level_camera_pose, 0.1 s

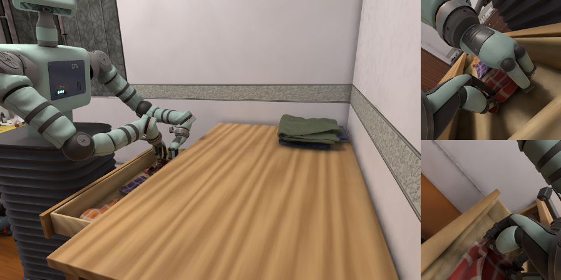R -243 451 1099, -3 99 -10, 35 10 93, 0, tips 9 41 101, 19 44 104, 3 49 106. L -173 450 1072, -4 99 -11, 34 11 93, 0, tips 13 -41 102, 19 -49 106, 2 -44 104. Base. Camera 1160, -1 31 95, 100 4 0
R439613525497599490535510593000t500500500i500500500m500500500 L457612518496599489534511593000t500500500i500500500m500500500 B500500500

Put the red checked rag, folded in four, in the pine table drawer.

Rt505508496i498493497m501493497 L457613518497599489534511593000t502491496i498513495m501502499
